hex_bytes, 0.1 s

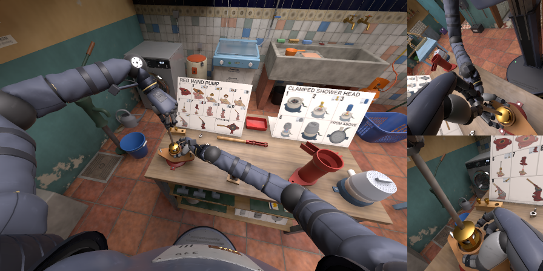R -138 570 386, -82 57 -6, -7 0 100, 37, tips 14 12 124, 15 81 125, 6 45 62, -10 43 56, -22 42 51. L -144 387 383, 1 100 0, -82 0 57, 1, tips 15 -38 124, 24 -54 126, 6 -54 125, -9 -40 58, -21 -40 53. Base. Head 5 50. Camera 645, 0 76 64, 100 0 0

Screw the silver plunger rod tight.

800800800800800800C688008008008008008008008008008008008008008008008038068097F480BA90FFF800800800800800800800800800800800800800800800800800800800800
